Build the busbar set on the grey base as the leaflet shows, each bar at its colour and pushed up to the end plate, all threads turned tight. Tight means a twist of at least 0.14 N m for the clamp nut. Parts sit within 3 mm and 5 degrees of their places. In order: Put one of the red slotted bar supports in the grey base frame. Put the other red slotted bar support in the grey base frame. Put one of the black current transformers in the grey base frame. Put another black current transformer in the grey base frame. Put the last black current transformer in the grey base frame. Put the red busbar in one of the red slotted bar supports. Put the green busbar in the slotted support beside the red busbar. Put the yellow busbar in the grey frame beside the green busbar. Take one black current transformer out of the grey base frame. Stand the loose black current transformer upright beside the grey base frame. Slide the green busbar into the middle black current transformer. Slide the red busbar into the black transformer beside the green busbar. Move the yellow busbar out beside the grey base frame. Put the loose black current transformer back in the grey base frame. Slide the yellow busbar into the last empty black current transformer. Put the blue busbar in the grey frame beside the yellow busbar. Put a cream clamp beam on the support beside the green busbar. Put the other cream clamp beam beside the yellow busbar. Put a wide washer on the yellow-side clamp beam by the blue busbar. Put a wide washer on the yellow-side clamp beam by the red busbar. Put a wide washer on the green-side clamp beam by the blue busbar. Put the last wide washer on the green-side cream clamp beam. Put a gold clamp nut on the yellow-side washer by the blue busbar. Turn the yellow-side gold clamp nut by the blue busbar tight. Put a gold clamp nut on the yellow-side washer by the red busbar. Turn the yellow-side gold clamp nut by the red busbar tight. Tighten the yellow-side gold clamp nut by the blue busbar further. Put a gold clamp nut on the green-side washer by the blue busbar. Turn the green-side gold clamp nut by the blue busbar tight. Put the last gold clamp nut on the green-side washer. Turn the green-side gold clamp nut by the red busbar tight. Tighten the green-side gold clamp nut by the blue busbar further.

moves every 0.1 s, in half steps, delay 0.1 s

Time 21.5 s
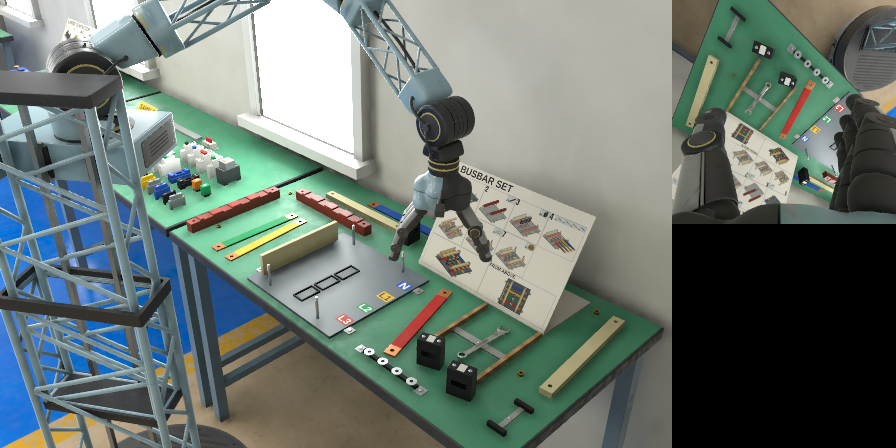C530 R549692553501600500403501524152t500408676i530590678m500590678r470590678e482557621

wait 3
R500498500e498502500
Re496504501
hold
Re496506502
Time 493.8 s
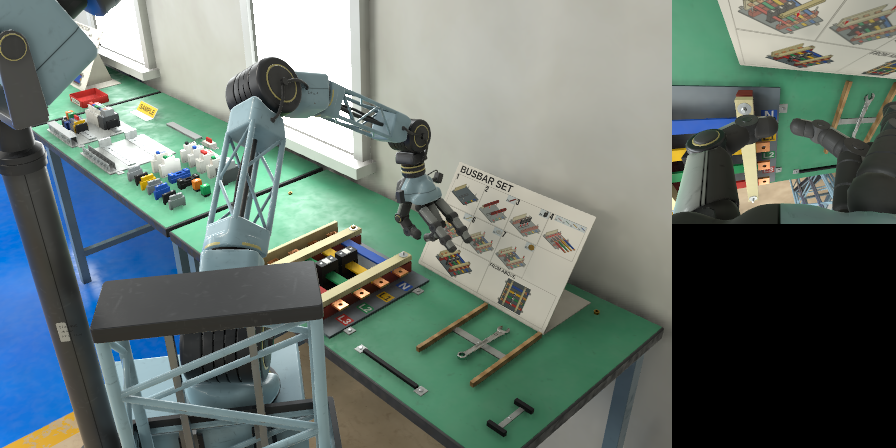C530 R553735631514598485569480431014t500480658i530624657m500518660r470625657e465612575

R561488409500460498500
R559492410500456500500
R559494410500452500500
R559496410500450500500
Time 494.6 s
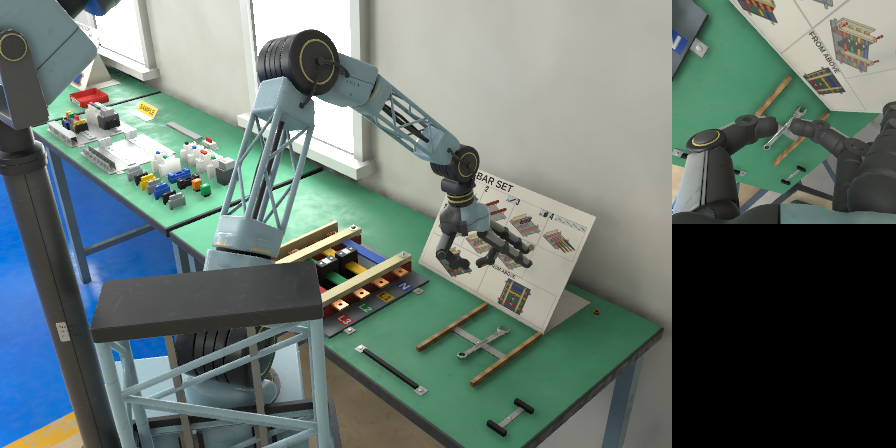C530 R577733595520598497597480488014t500480658i530624657m500518660r470625657e483594552

R550506433500456500500
R554508434502458500500e549492455
R556510432502460500500e542500468
R558512434500460500500e545506476
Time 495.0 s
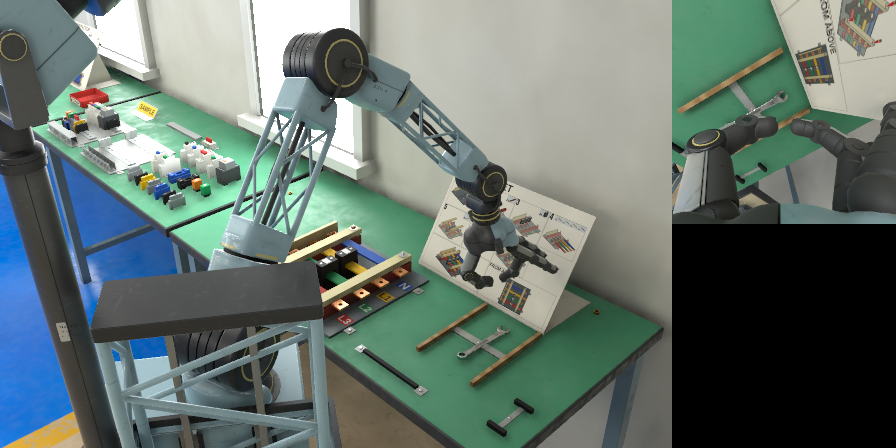C530 R588734580520598505596479521014t500480658i530624657m500518660r470625657e495591540

R564512435500462500500e549512477
R570514436500464500500e554518481
R571516440500466500500e563520474
R575518444500466500500e572522462
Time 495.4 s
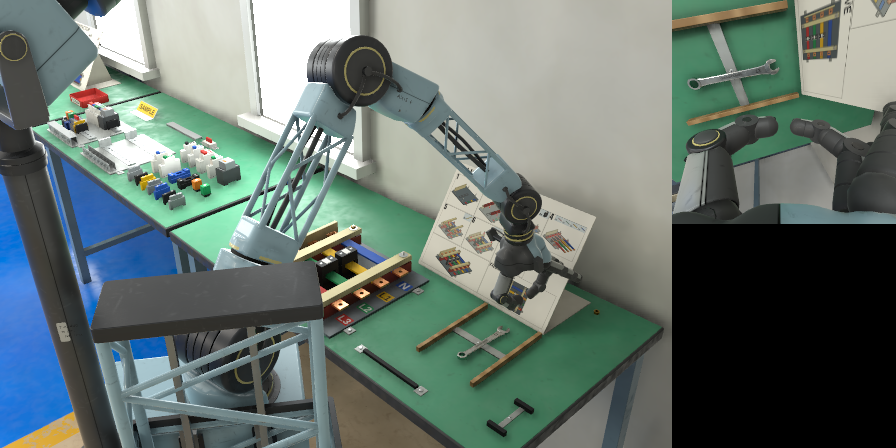C530 R602737566518598510586479547014t500480658i530624657m500518660r470625657e505593535

R586520446502468500500e579530455
R593522452502470500500
R598522461502470500500
R599524471500468500500
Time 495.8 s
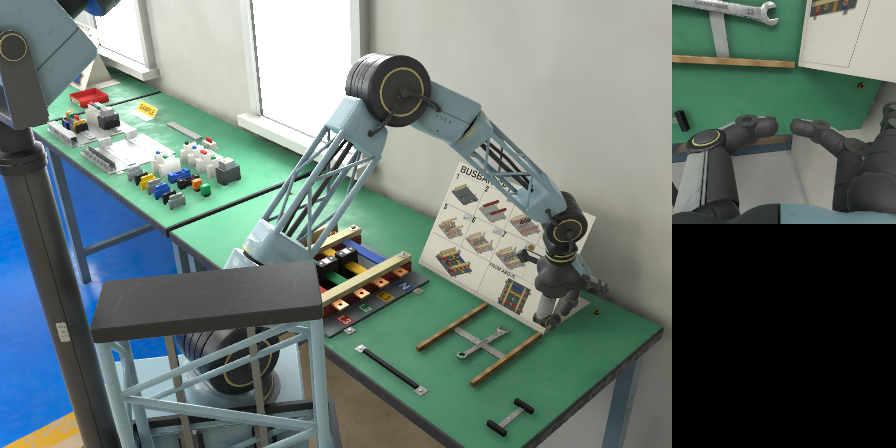C530 R619741554515598514572480567014t500480658i530624657m500518660r470625657e522600527

R601526487502466500500
R600528509502460498500
R595530532502452498500
R580530556502442498500
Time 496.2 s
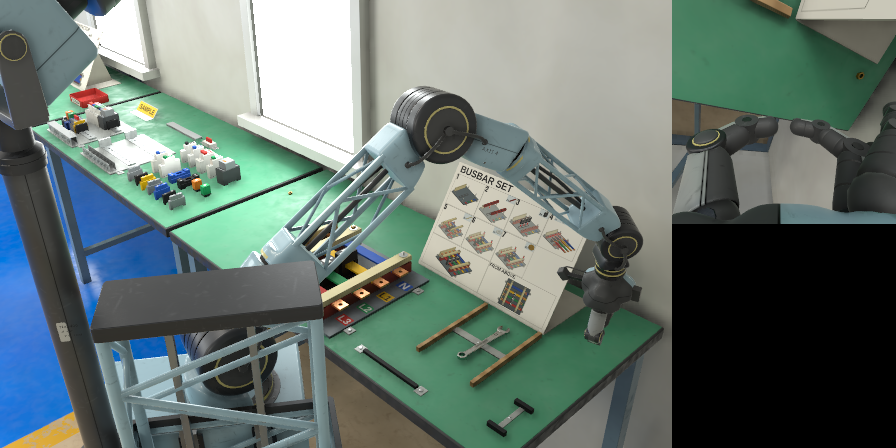C530 R644748552509598518547480586014t500480658i530624657m500518660r470625657e545619520

R560526573502436498500
R539520582502434498500
R518516588502434498500
R505516588502434500500
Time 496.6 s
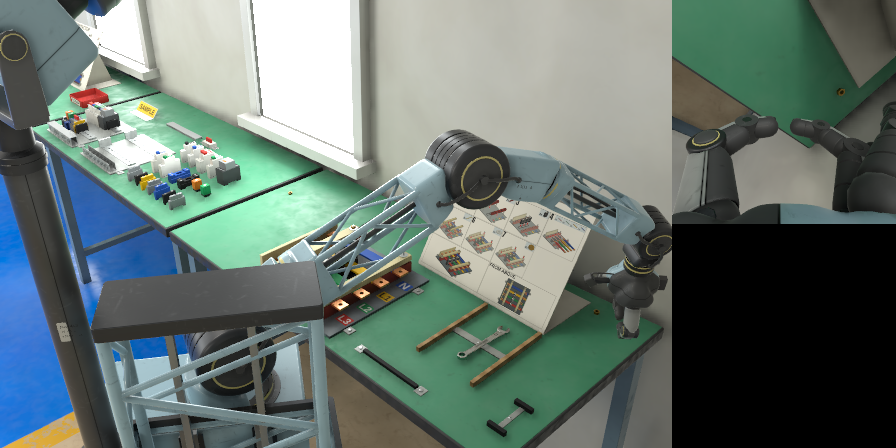C530 R655753566501598520508480598014t500480658i530624657m500518660r470625657e554635521

R501514583502438500500
R499512573502448500500
R497508555502460500500
R499506536500474498500
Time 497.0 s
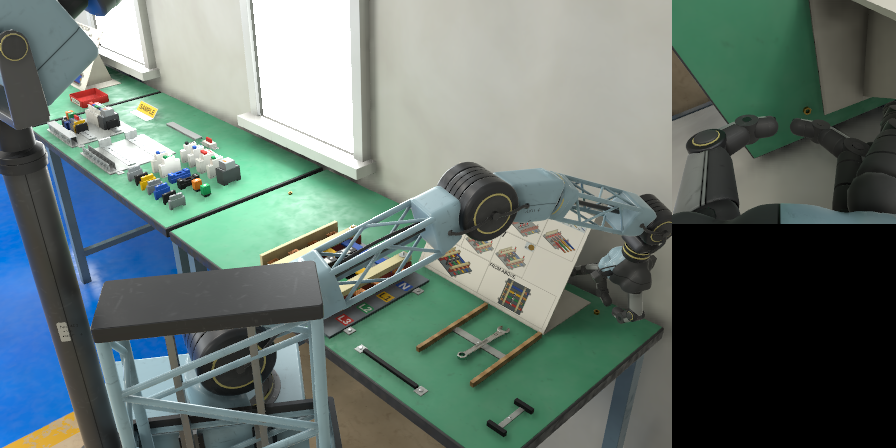C530 R655756585491598519461479590014t500480658i530624657m500518660r470625657e560657527

R498502518500488500500
hold
hold
hold
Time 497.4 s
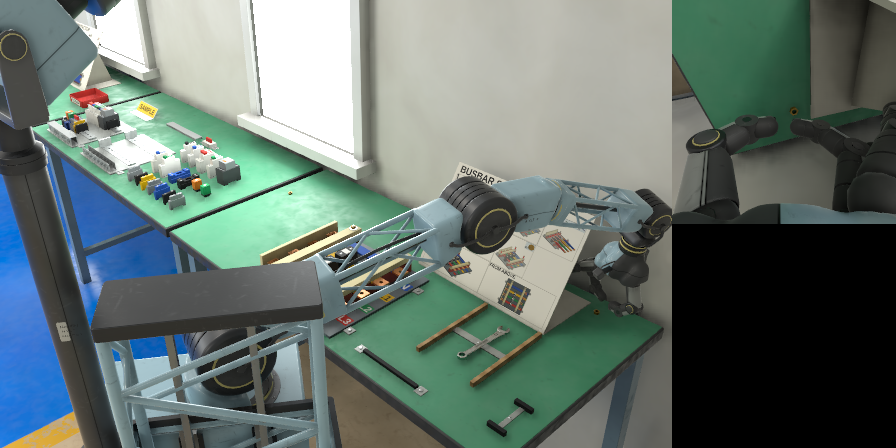C530 R655756588490598518453480586014t500480658i530624657m500518660r470625657e560660529

hold
hold
hold
R503496496491502493500t500497500m500502500
R507490493480504488500t500494500m500506500
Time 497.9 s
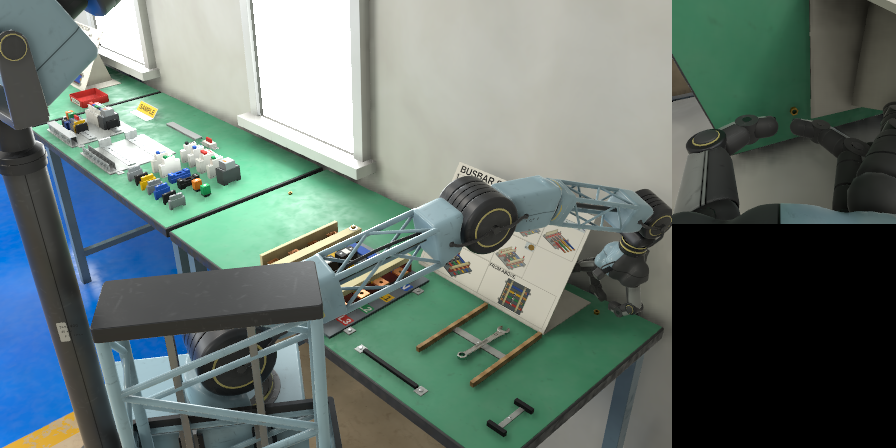C530 R655756588490598517454480586014t500480658i530624657m500518660r470625657e560660529

R509484493474506485500t500491500m500509500
R511486491470506484500t500489501m500511500
R509494493474506485500t500488500m500511500
R505504495483504490500t500488505m500511505
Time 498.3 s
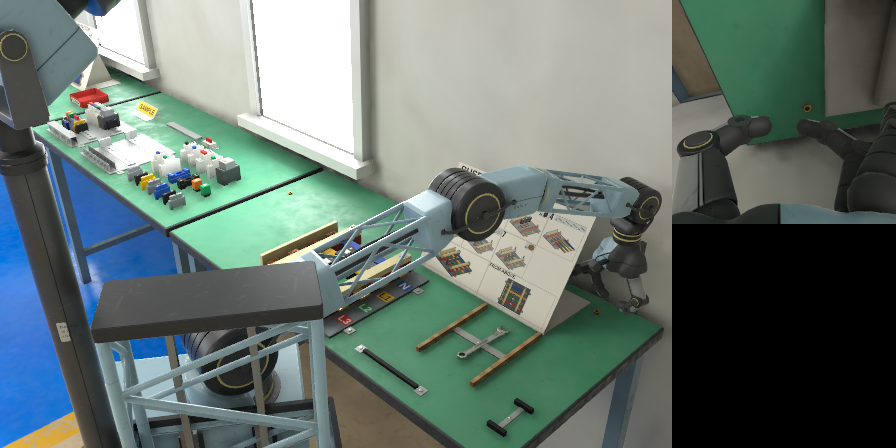C530 R658754585502600497457504590037t500469658i530624657m500530660r470624657e555659538

R503508496489502495500t500488510m500512510
Rt500488514m500510513
Rt500488513m500507511
R498498500m500507508
